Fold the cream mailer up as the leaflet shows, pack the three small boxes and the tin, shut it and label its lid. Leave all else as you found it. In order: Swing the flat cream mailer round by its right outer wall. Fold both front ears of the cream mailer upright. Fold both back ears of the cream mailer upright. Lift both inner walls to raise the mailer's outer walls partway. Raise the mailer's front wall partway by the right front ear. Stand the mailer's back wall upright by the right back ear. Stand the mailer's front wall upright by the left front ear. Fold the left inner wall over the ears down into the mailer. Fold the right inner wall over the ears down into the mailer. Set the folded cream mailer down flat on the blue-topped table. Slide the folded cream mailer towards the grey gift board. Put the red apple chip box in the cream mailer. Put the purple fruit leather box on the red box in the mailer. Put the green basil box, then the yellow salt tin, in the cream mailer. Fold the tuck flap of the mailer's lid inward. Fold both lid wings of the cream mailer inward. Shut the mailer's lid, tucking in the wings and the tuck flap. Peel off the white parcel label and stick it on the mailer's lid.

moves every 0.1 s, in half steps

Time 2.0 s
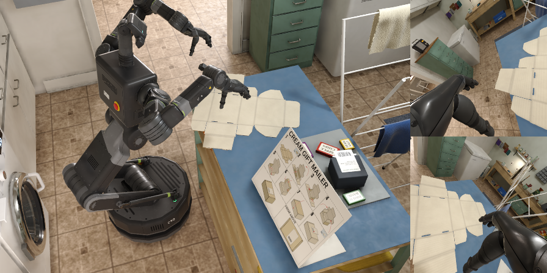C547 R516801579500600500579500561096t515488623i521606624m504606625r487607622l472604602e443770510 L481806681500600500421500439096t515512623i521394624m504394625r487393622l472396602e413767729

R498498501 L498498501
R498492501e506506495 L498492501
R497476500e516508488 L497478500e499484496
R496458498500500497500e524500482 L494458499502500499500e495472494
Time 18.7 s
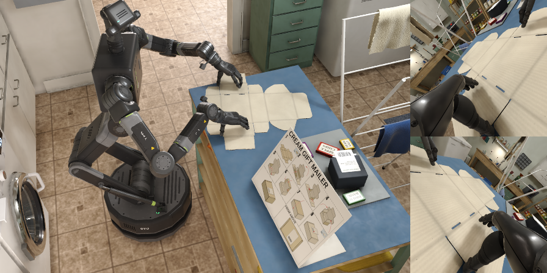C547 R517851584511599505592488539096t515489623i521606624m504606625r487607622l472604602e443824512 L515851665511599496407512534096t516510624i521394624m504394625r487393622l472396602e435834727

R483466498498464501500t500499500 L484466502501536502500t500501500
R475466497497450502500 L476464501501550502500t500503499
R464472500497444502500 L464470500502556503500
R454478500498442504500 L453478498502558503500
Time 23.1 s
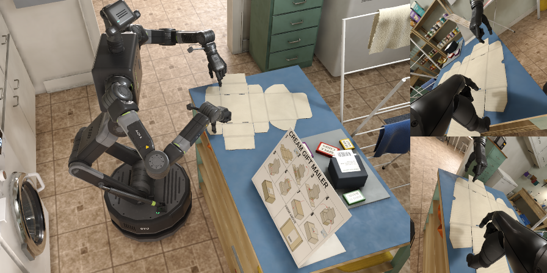C547 R501843584503600506544493589042t516507621i515583617m506543574r490540566l479539560e440813503 L499843664504600494451507587045t515493621i515410625m506457575r490460566l478461560e434824737

Rt500511484i501489488 Lt501490485i501511483
Rt500510488i500497494 Lt501490488i501510483
Ri500498498 Li501508490
Rt500503498i500499500 Li500503497
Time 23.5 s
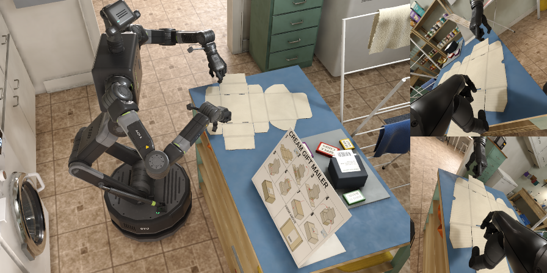C547 R501843584503600506544493589027t516518607i516576608m506543574r490540566l479539560e440813503 L499843664504600494451507587027t516482607i516424608m506457575r490460566l478461560e434824737

Ri500495499 Lt500497499i500500499l500500499
Rt500499500i500499500 Lt500495499i500502499m500500498r500500499l500500498
Rt501500500 Lt500499500i500501500m500500499r500499500l500500499
R498518501t501501499 L498516501t500498500i500504500m500500499r500500499
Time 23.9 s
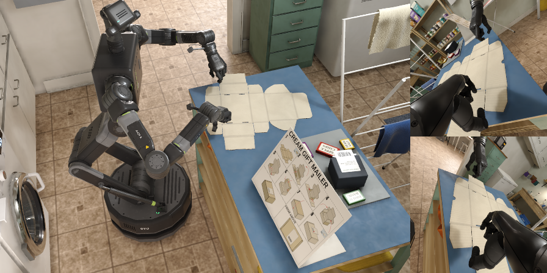C547 R501843584503600506544493589026t516518607i516574607m506543574r490540566l479539560e440813503 L499843664504600494451507587023t516479606i516425607m506457573r490460565l478461559e434824737

R498542501t500501500 L498542501t500496499i501507498m500500497r500500497l501499498
R496554501t500501500 L496556501t500502500i500500501m500500501r500500501l501500501
R497548500 L497548500i499498501
R497532500 L498530501i499496501r500500502
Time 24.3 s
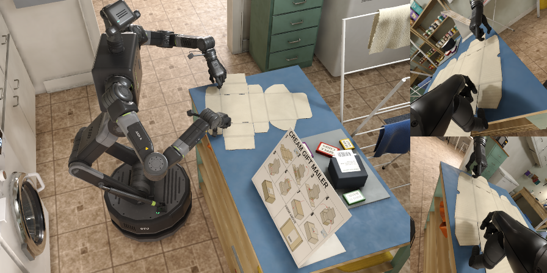C547 R501853584503600506544493589025t516519607i516575608m506543574r490540566l479539560e438817503 L499853664503600494451507587023t516480606i516426608m506457574r490460566l479461560e431827737

R498514501 L498512501
hold
hold
R499506498 L498508501
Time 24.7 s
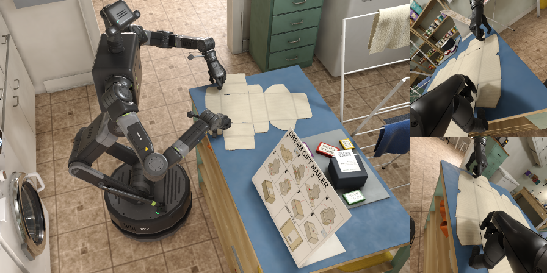C547 R501854585503600506544493589025t516519607i516575608m506543574r490540566l479539560e438817504 L499854665504600494451507587025t516481606i516426607m506457574r490460566l479461560e430827737

R499514498 L497518500
R500518500 L499518498
R500512503 L500512497
R499506511 L500506490
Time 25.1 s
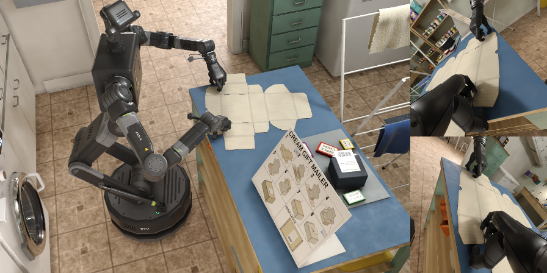C547 R501857585503600506544493589025t516519606i516574607m506543574r490540566l479539560e437818504 L499857664504600494451507587025t516481606i516426607m506457574r490460566l479461560e429828736

R497502520503500500500 L500506480498500501500
R497498520508500501500 L500502480491500502500t501500500i500499501
R499496511516500501500t501501500 L499498488483500501500
R498492507524500502500 L500496493476500498500t503497499
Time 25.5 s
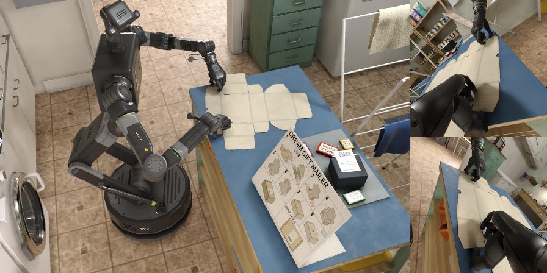C547 R501856587503599513544487589027t514517607i516575608m506543574r490540566l479539560e437819504 L499856662504599488451513586027t514483607i516425608m506457574r490460566l479461560e429829736

R499490506530500502500t503503499 L499494496472500499500
R498488504534500502500t504504498 L499490496466500498500t504496499
R498486504534500502500 L498488494464500500500t504495499
R498484504530500500500t505505497e480506493 L498486494469498499500
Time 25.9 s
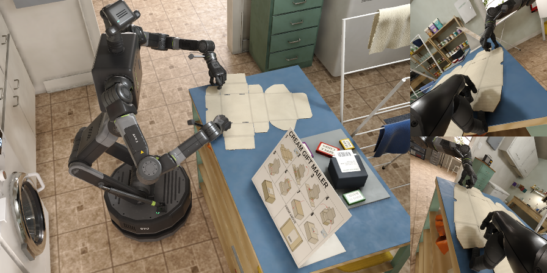C547 R501854587502594534544469584028t515516607i516575608m506543574r490540566l479539560e431821502 L499854662504594467451531582028t515484607i516425608m506457574r490460566l479461560e423831737

R498484507523500500500t505506497 L498484494476498498500t505494498
R497480510516500501500t505506497 L498480491484500499500
R497476515t505505498 L499476486493500500500t506493498
R497474520501502502500t505504498 L498472481498500501500t505493498
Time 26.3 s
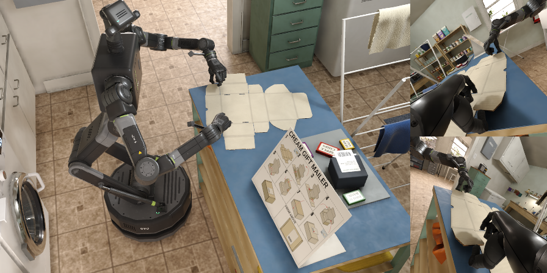C547 R501849587502591541544462581024t517520605i516575608m506543574r490540566l479539560e429821501 L499850662504591460452537579026t516482606i516425608m506457574r490460566l479461560e421832737

R497474522498502501500 L499474478501498502500t505493498
R497478525 L499476476t505494498
R495480526500500500500t503500500 L499478473500500500500
R495480526t502499501 L498480471497500500500
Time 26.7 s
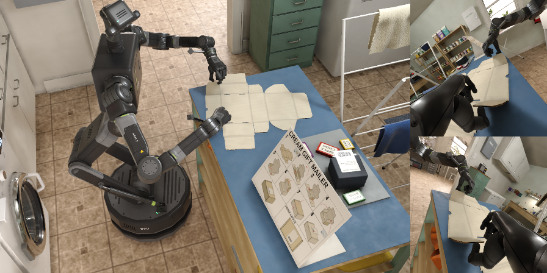C547 R501845590502592540544463582021t519523604i516575608m506543574r490540566l479539560e432819502 L499844659504592460451536579021t519477604i516425608m506457574r490460566l479461560e425831737

R497482525506500501500t501497502 L499482473494500499500t502499501
R495482526516500501500 L498482474484500499500t501501502
R495482524523500500500t500497502 L498484474479500499500t500502502
R495488516518500501500t499497502 L498490484483498501500t500503503
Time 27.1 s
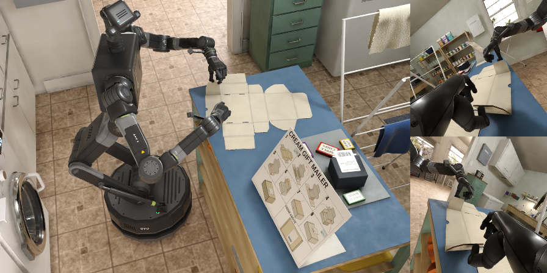C547 R501840595502587549544455577023t519521605i516575608m506543574r490540566l479539560e433821503 L500840653505587451451545575020t520476605i516425608m506457574r490460566l479461560e425833735

Rt499497502 Lt499504503
R498500504t499497502 L498500497497500500500t499504503
Lt498504502
Lt498504502
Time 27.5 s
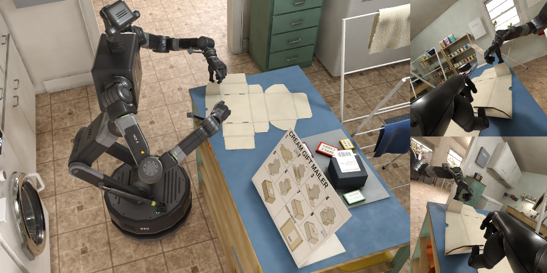C547 R501839596502586551545454577025t517519606i516575608m506543574r490540566l479539560e433822503 L499839653505586449451546574022t518478606i516425608m506457574r490460566l479461560e425833734

R498504507508502501500 L500506493491498502500t499505502
R499508516522504503500 L501510484477496503500t499504502
R499510528526510508500 L502512473474490505500t499504502
R501512544514516512500 L504512459485484509500t499505502
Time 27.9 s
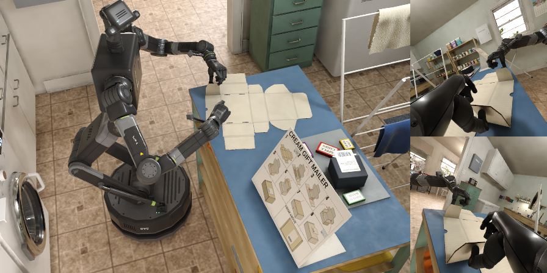C547 R500841600502579561550446568026t517518607i516575608m506543574r490540566l479539560e430826505 L500841649505579439446554565027t517483607i516425608m506457574r490460566l479461560e422837732

R503504553502522516500 L508502448495478514500
R503508556495530519500 L507508444505470519500
R502520552490536520500 L507522450510464523500t500499499
R503532546486538521500 L506532455513462523500
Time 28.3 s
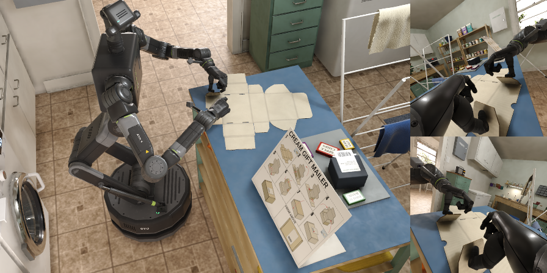C547 R501844611503582557570458557026t517518607i516575608m506543574r490540566l479539560e435826508 L501844638506582444427542553027t516483607i516425608m506457574r490460566l479461560e425839728

R504540535484540522500t501501499 L506540465514462522500t501498499
R505546526483540521500 L506546475516462521500t502498499
R505538514487532515500 L505538486512468516500
R504520505 L504520495506482508500t502499500
